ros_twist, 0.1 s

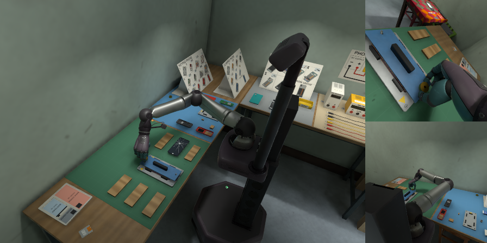R 514 290 50, 0 0 -100, -29 96 0, 13, tips 16 27 124, 15 67 125, 6 43 74, -10 40 66, -21 39 59. Base. Camera 15 1042 1012, 29 -73 -62, -91 -40 5

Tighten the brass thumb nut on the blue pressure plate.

twist: {linear: {x: 0.000, y: 0.000, z: 0.000}, angular: {x: -0.01, y: 0.01, z: -1.77}}
gripper: {position: 0.011}
thumb: {thumb_x: 0.000, thumb_y: -0.036, thumb_z: 0.001}
index: {index_x: 0.001, index_y: -0.019, index_z: 0.000}
middle: {middle_x: 0.000, middle_y: 0.000, middle_z: 0.000}
ring: {ring_x: 0.000, ring_y: 0.000, ring_z: 0.000}
little: {little_x: 0.000, little_y: 0.000, little_z: 0.000}
cmd_vel: {linear: {x: 0.000, y: 0.000}, angular: {z: 0.00}}
